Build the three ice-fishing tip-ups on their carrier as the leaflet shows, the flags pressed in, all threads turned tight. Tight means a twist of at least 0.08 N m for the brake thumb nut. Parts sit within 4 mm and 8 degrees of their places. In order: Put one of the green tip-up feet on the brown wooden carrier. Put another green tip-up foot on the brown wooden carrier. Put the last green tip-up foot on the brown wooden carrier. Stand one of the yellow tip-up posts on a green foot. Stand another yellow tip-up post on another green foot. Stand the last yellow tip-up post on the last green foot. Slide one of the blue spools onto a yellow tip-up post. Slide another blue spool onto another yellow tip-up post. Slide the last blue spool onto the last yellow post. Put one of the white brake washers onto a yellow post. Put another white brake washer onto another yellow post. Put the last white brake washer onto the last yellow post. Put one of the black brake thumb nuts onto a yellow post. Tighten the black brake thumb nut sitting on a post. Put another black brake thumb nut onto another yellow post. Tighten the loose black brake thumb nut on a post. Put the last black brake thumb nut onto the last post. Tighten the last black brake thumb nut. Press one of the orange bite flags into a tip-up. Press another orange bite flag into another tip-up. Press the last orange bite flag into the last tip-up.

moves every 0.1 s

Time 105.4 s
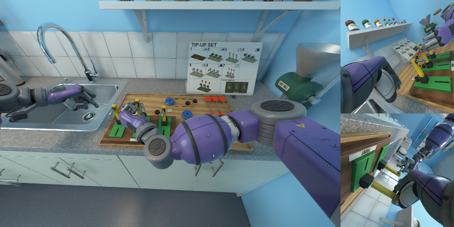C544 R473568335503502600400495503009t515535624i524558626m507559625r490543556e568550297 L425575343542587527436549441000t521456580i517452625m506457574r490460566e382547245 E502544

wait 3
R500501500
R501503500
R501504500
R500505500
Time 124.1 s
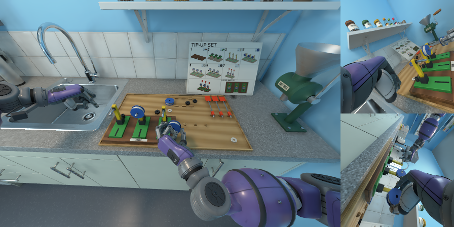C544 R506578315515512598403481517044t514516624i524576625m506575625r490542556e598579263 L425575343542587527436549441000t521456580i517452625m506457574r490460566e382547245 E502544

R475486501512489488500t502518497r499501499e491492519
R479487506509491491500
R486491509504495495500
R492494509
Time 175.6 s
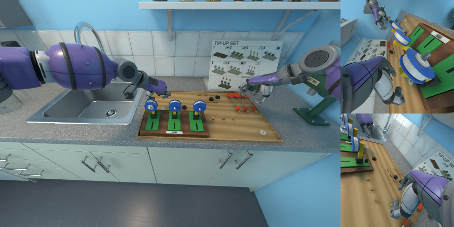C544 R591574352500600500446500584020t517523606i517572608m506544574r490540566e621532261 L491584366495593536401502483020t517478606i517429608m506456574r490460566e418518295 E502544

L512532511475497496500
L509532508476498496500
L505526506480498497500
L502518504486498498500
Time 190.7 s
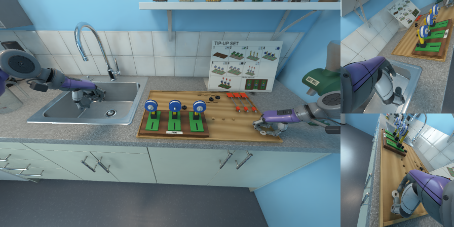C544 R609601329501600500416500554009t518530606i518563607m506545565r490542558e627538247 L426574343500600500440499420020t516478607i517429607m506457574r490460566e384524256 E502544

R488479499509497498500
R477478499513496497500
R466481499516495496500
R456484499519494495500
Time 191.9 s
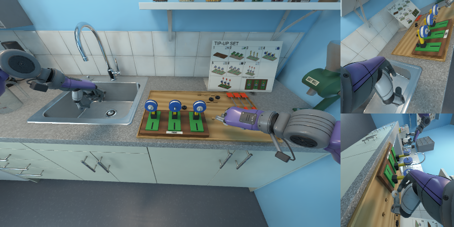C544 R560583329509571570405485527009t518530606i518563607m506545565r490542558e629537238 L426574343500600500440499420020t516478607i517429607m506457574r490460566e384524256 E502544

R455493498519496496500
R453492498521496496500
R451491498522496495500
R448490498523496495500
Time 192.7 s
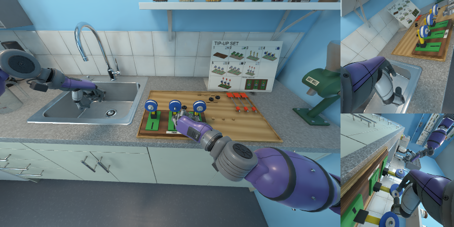C544 R518574330507516598401488509009t518530606i518563607m506545565r490542558e609572257 L426574343500600500440499420020t516478607i517429607m506457574r490460566e384524256 E502544

R473496511514498496500
R485499512509499497500
R493499511506499498500
R497499507
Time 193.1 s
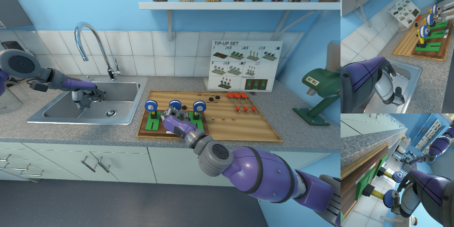C544 R510573334506502600401491506009t518530606i518563607m506545565r490542558e601577261 L426574343500600500440499420020t516478607i517429607m506457574r490460566e384524256 E502544

hold
hold
hold
R501498499501499500500
R502497498503498500500
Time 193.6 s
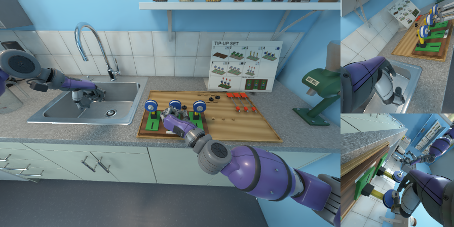C544 R509572335504499600400492504009t518530606i518563607m506545565r490542558e601577261 L426574343500600500440499420020t516478607i517429607m506457574r490460566e384524256 E502544

R502498498
hold
hold
hold
R499500500
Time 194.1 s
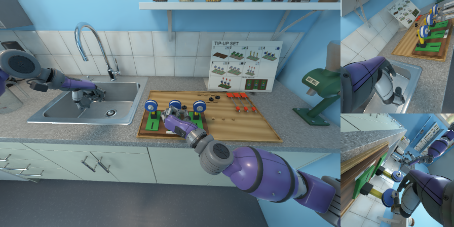C544 R510571334503497600400492503009t518530606i518563607m506545565r490542558e602577260 L426574343500600500440499420020t516478607i517429607m506457574r490460566e384524256 E502544

R499500501499500501500
hold
R500500502
R500500504
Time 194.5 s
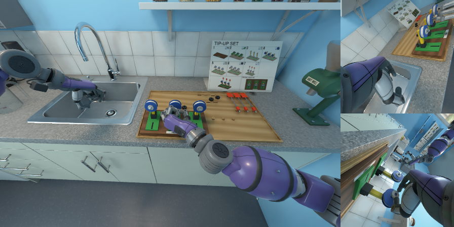C544 R510571335503498600400491503009t518530606i518563607m506545565r490542558e602577260 L426574343500600500440499420020t516478607i517429607m506457574r490460566e384524256 E502544

R500499505
R500500506
R500500507
R500500506
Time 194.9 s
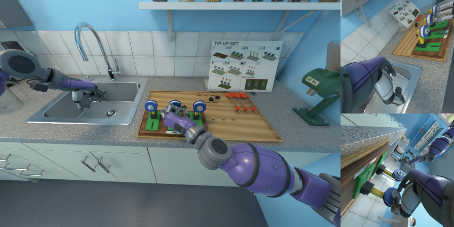C544 R510571338503498600400491503009t518530606i518563607m506545565r490542558e601577261 L426574343500600500440499420020t516478607i517429607m506457574r490460566e384524256 E502544

R500500505
R501501503
hold
hold
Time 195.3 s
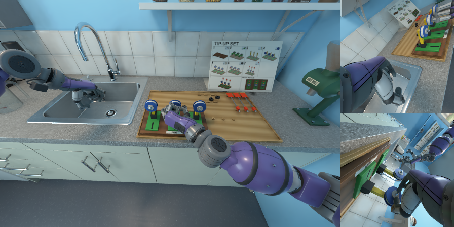C544 R510571339503498600400491503009t518530606i518563607m506545565r490542558e601577262 L426574343500600500440499420020t516478607i517429607m506457574r490460566e384524256 E502544

R500500500
hold
hold
Ri500497499
Rt500501500i500499500
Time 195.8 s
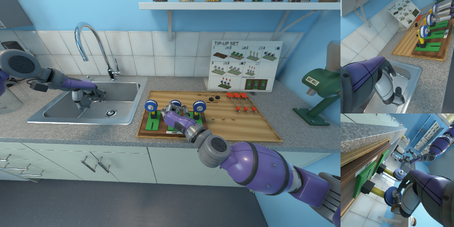C544 R510571339503498600400491503009t518530606i518563608m506545565r490542558e601577262 L426574343500600500440499420020t516478607i517429607m506457574r490460566e384524256 E502544

Rt500499500i500501500
Rt500498500i500502500
Rt500497500i500503500
Rt499493502i499507500m500499504r500499503
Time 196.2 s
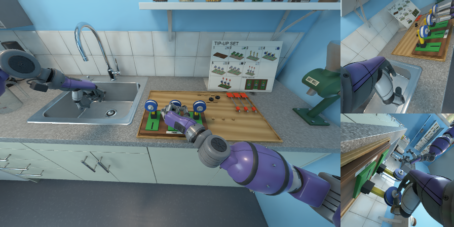C544 R510571339503498600400491503012t518528606i518565608m506545565r490542558e601577262 L426574343500600500440499420020t516478607i517429607m506457574r490460566e384524256 E502544

Rt499494501i499507500m500500506r500499505
R500500498t499496500m500500506r500499506
R499500489t500499499m500499505r500499505
R499501479
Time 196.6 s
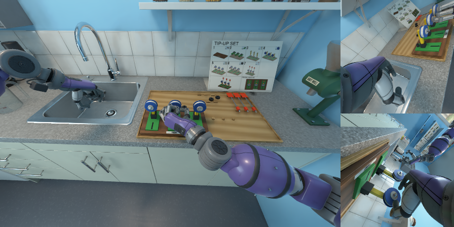C544 R509572336503498600400491503020t517523607i517572608m506544573r490540565e601577261 L426574343500600500440499420020t516478607i517429607m506457574r490460566e384524256 E502544

R499500474
R500500476m500500501r500500501
R500500485
hold
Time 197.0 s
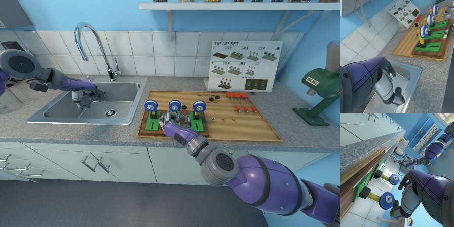C544 R509572328503498600400491503020t517522607i517572608m506543574r490540566e603579257 L426574343500600500440499420020t516478607i517429607m506457574r490460566e384524256 E502544

hold
hold
Rt500499501i500501502m500500501
Rt501495508i500508510m499501511
Rt502483516i501521517m498515535
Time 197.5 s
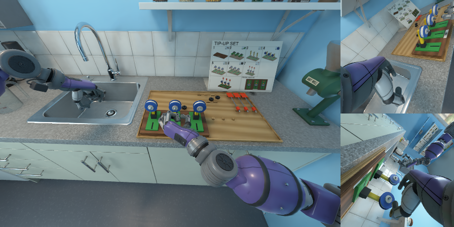C544 R509572328503498600400491503027t518519612i516578616m506543582r490540566e603579256 L426574343500600500440499420020t516478607i517429607m506457574r490460566e384524256 E502544

Rt499472515i504528513m499537546
Rt500473507i507522504m501557535
Rt497483500m502546515
Ri503504499m501527502
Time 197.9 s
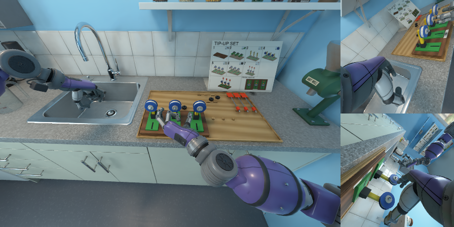C544 R509572328503498600400491503096t516489623i523604624m506600626r490540566e603579256 L426574343500600500440499420020t516478607i517429607m506457574r490460566e384524256 E502544

hold
hold
Rm500501500
Lt507496502i500495503m500500502
Lt530481502i500479510m499497520r500501510
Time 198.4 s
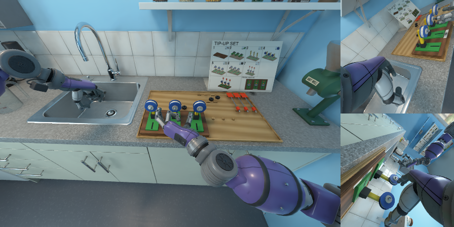C544 R509572328503498600400491503096t515488623i523606624m506606625r490540566e603579256 L426574343500600500440499420020t517478607i517428608m506457574r490460566e384524256 E502544

Lt546462494i503452504m497462549r498486539
Lt542446479i507445492m498409537r494440552
Lt516442468i507459485m499401506r493399520
Lt494455472i507476484
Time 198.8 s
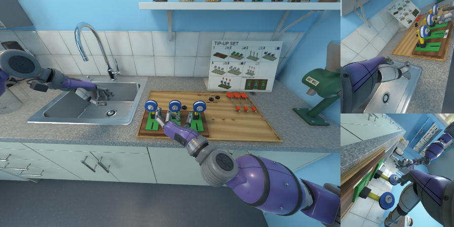C544 R509572328503498600400491503096t515488623i523606624m506606625r490540566e603579256 L426574343500600500440499420037t571423591i522368607m503374622r485401621e384524256 E502544

Lt491476483
Lt495494496i500501502m501499498
Lt496509507i493528522m500526513r501512508
Lt489524514i491561530m500577510r503554517
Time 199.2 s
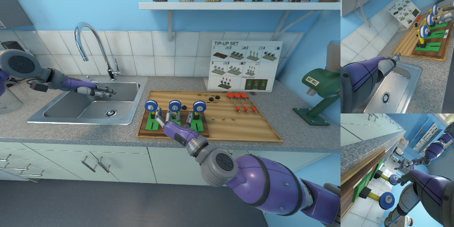C544 R509572328503498600400491503096t515488623i523606624m506606625r490540566e603579256 L426574343500600500440499420023t560402578i523366607m504361614r483363605e384524256 E502544

Lt479536511i494578519m501592477r506590491
Lt468543498i498563504m502567452r506577457
Lt475532492i501532497m502526463r499540451
Lt483520493i500507498r501509474
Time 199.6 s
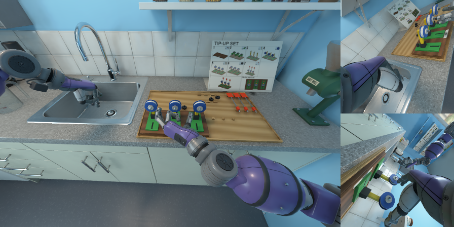C544 R509572328503498600400491503096t515488623i523606624m506606625r490540566e603579257 L426574343500600500440499420000t530447584i517448626m506455581r489458577e384524256 E502544

Lt492508497i500503499m500501494
Lt496503499i500503499r501500495
Li500504499m500500496
Li500502500r500500497
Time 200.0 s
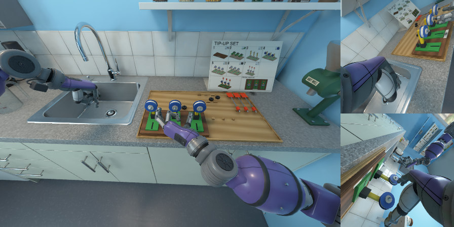C544 R509572328503498600400491503096t515488623i523606624m506606625r490540566e603579256 L426574343500600500440499420000t521455581i517452625m506456575r490459567e384524256 E502544

R500498502t500510501i500491501m500496500
R503492508498501500500t500515501i500486501m500490500
R506485514494501501500t500516501i500486501m500488500e504481519
R508479520488502502500t500514500i500487500m500488500
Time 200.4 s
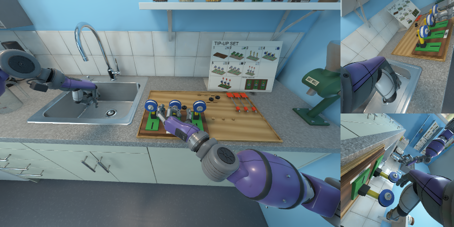C544 R511568331504502600401490504077t515502624i523592625m506597625r490540566e604575260 L426574343500600500440499420000t521456580i517454624m506456574r490460566e384524256 E502544

R509478523482503502500t500514500i500488500m500488500
R510479525479503502500t500514500i500488500m500488500
R512483526477503503500t500512500i500488500m500488500
R514490528475503504500t500503500i500495500m500488500
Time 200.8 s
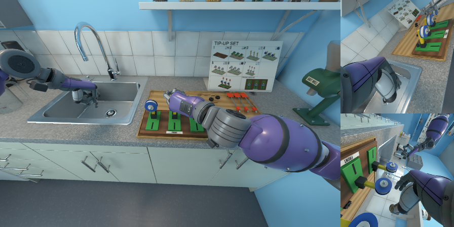C544 R515561341508531595401489512045t515519624i523577625m506582625r490540566e605560272 L426574343500600500440499420000t521456581i517454624m506456574r490460566e384524256 E502544

R516498530474503504500t500501500i500495500m500490500
R515506531474503504500t500502500m500495500
R512512531474502504500t500499500i500499500m500499500
R509518529474502505500t500504499i500497499m500498499r500500499
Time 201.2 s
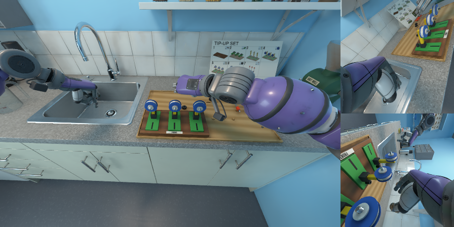C544 R522564354509564576403490520037t515521624i523572625m506573625r490540566e605547279 L426574343500600500440499420000t521456581i517454624m506456574r490460566e384524256 E502544

R506521528474502505500t500499500i500499500m500499500r499500500
R505524526474502504500t500504500i500498500m500498500r500500499
R503526524474502504500t500506500i500497500m500497500r500500497
R502529522474502504500t500501500i500501500m501500500r500500501
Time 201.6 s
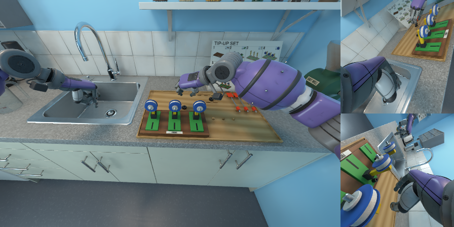C544 R524575364506588546404493527031t515524624i523570625m506570625r490540565e596544287 L426574343500600500440499420000t521456581i517454624m506456574r490460566e384524256 E502544

R502531519475502504500m500501500
R502532516475502503500r500500502
R501531512477501503500
R501524507482501503500
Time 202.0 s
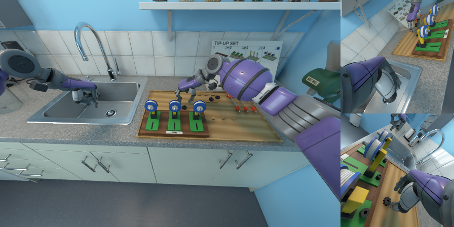C544 R524588370502599511404498529034t515523624i523572625m506571625r490540566e580545295 L426574343500600500440499420000t521456581i517454624m506456574r490460566e384524256 E502544

R502517504488501501500
R501508502495501500500
hold
hold
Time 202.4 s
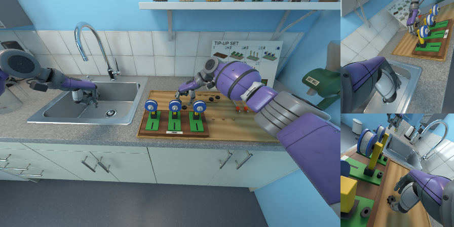C544 R524593370500600500405500530034t515523624i523572625m506571625r490540566e573545297 L426574343500600500440499420000t521456581i517454624m506456574r490460566e384524256 E502544

R502508500
R502514500t500502500i500498500m500498500
R501515500t500504500i500496500m500495500
R500510501t500504500i500496500
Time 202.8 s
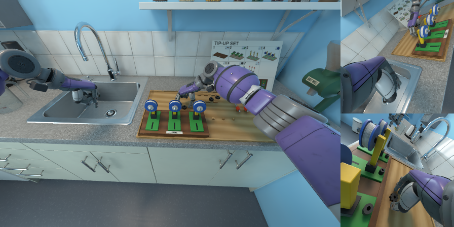C544 R525597370500600500405500530030t515524624i523570625m506569625r490540566e573547297 L426574343500600500440499420000t521456581i517454624m506456574r490460566e384524256 E502544

R500506500t500504500i500495500m500495500
R500502500t500503500i500495500m500495500
Rt500503500i500495500m500495500
Rt500504500i500495500m500495500
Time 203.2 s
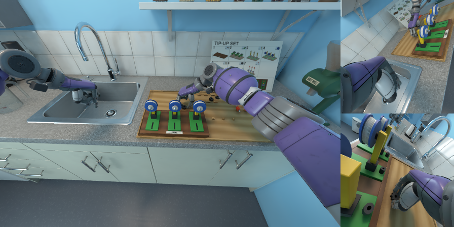C544 R524598371500600500405500531021t515528624i524565626m506563625r490540566e572548297 L426574343500600500440499420000t521456581i517454624m506456574r490460566e384524256 E502544

Rt500499500i500496500m501500500
Rt500505499i500497499m500498499r500500499
Rt501511497i499495498m500496498r500500497
Rt501515496i499493498m500493497
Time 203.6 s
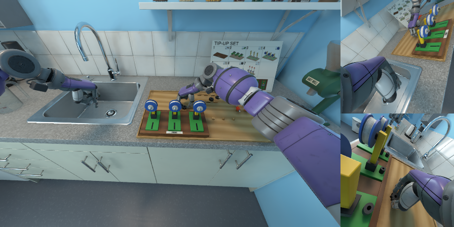C544 R525598371500600500405500531019t515529624i524564626m506562625r490540565e572548297 L426574343500600500440499420000t521456581i517454624m506456574r490460566e384524256 E502544

R501500500i499493498r500500497 L502500500
R500495499502500499500t501514496i499491497m499492497r500500497 L510497501501501498500
R500486499505500499500e516494497 L520494501502503497500
R498472496512499499500r500500497e530491492 L533490502503504495500
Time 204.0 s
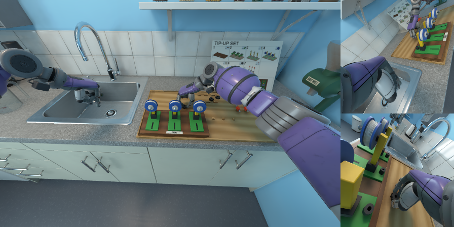C544 R525596370501600504405500531018t515529624i524563625m506561625r490540561e575547296 L430573343502600501438502422000t521456581i517454624m506456574r490460566e384524257 E502544

R495460491520499498500i498493498m500494497 L542487502504505494500
R489454484525498497500r500501497 L547485502504506493500
R484458477526497496500 L546486502504506493500
R478462472527497496500 L546486503504506493500e510494518
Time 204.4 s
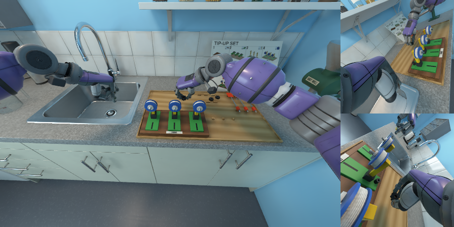C544 R521578366506593537404495527018t515529624i523563625m506561625r490541558e592543290 L449567345512599506433512427000t521456581i517454624m506456574r490460566e387523263 E502544

R475466467527497497500m500494498r500501498 L546486503504506493500e510493517
R471470463527496497500 L547486503504507492500e512494519
R470476462527496496500 L545488502504507493500
R469481462527497496500 L541490503504505494500
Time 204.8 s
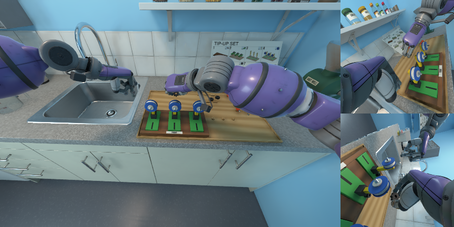C544 R510565352508570571402491520018t515529624i523563625m506561625r490542556e597543286 L470561346522597510428523435000t521456581i517454624m506456574r490460566e392520271 E502544

R467488461528497497500 L538494502503505494500
R468499462527497497500 L529501502503504495500
R469509463527498497500 L520508502502503496500
R471518468526498497500 L511512501501502497500
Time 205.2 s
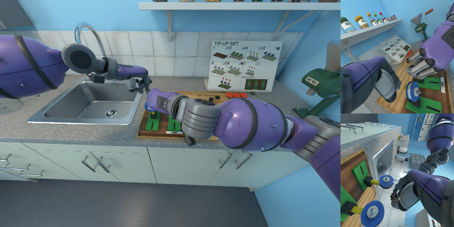C544 R496562336507537593401489512018t515529624i523563625m506561625r490542556e590557286 L483561347530595512426531441000t521456581i517454624m506456574r490460566e396522277 E502544

R473525473524498497500 L505511500501502498500
R477526483521498497500 L501506500
R483523493518498497500e487525490 L500502500
R489517501513499498500e493514494
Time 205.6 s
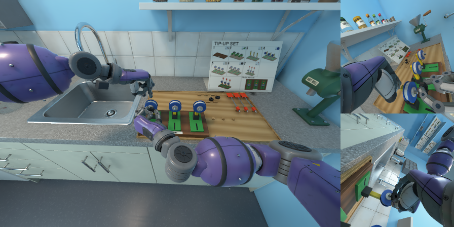C544 R486571329505507600401490506018t515529624i523563625m506561625r490542556e582572282 L484564347532594512425533442000t521456581i517454624m506456574r490460566e397523278 E502544

R495510505508499499500
R498504505504499499500
hold
hold
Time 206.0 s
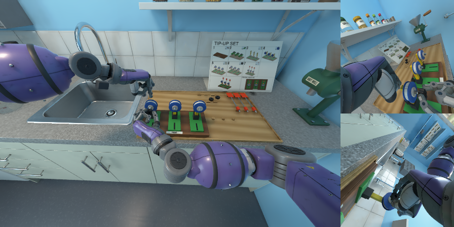C544 R484574330504499600400491504018t515529624i523563625m506561625r490542556e581574281 L484564347532594512425533442000t521456581i517454624m506456574r490460566e396523278 E502544

hold
R501499502501500500500
R501498503502500500500
hold
hold
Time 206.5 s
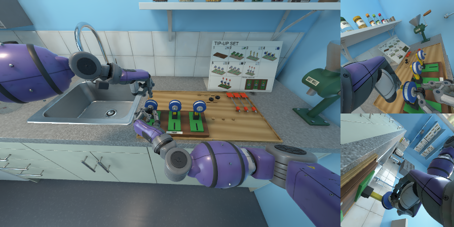C544 R485573331504497600400491504018t515529624i523563625m506561625r490542556e581574281 L484564347532594512425533442000t521456581i517454624m506456574r490460566e396523278 E502544

hold
R500500501
R500499503
R500499504
R500500505
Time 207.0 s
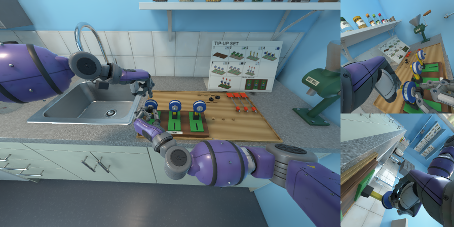C544 R485573332504497600400491504018t515529624i523563625m506561625r490542556e581574281 L484564347532594512425533442000t521456581i517454624m506456574r490460566e396523278 E502544

R500500505
R500500505
hold
hold
